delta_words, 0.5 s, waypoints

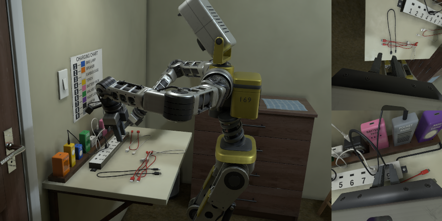R -210 616 1669, -66 74 14, 20 0 98, 15. L -153 459 1176, 17 93 32, 19 -35 92, 27. Base. Camera 672, 1 29 96, 100 -3 0

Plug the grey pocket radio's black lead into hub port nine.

R right 3 down 20 tipright 1 close 15 L left 1 tipaway 0 B500500500
